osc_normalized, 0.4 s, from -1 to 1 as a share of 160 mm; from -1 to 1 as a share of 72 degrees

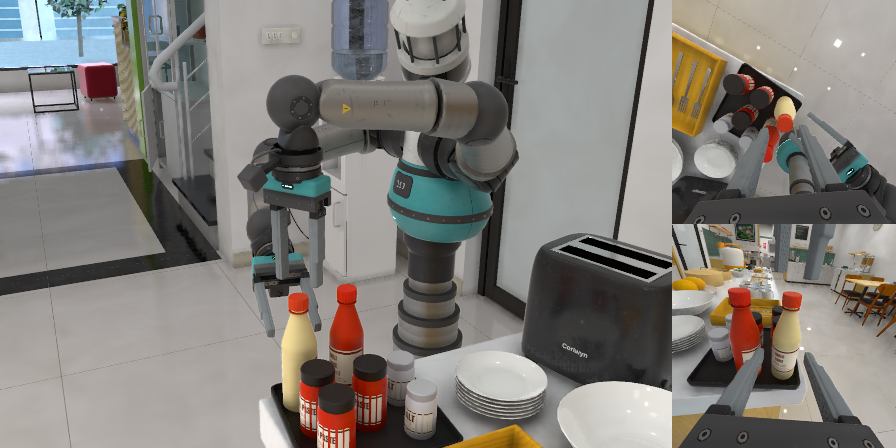R 451 311 104, 16 93 -34, 99 -17 1, 58. L 463 367 212, -1 0 -100, 54 -84 0, 44. Camera 770 1127 575, -41 -85 -34, -90 43 0

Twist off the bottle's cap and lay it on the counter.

[0.046, 0.135, -0.070, 0.000, 0.000, 0.000, -0.45, 0.011, -0.008, -0.090, 0.000, 0.000, 0.000, -0.10]
